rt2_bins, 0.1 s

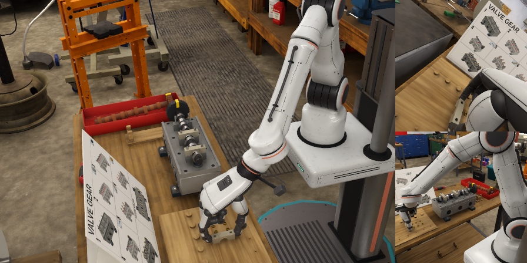R 529 344 34, 0 0 -100, 100 1 0, 37, tips 21 25 177, 21 107 178, 9 62 102, -14 57 91, -30 56 82. Base. Camera 758 1172 958, -17 -81 -56, -97 24 -5

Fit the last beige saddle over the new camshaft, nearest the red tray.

0 128 128 134 128 128 128 213 128 129 128 128 127 128 128 128 126 128 128 127 128 129 126 128 128 128
